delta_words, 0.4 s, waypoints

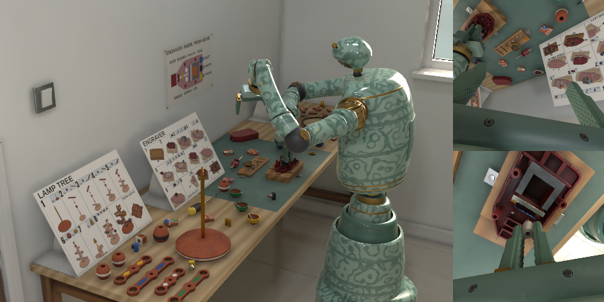R 272 996 2376, 1 100 0, 95 0 31, 14. L 106 703 2160, -9 87 48, -98 1 -19, 110. Base. Camera 1079, 0 38 93, 100 -1 0

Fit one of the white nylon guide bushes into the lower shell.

R down 3 near 1 tipaway 0 close 3 L right 0 B500500500
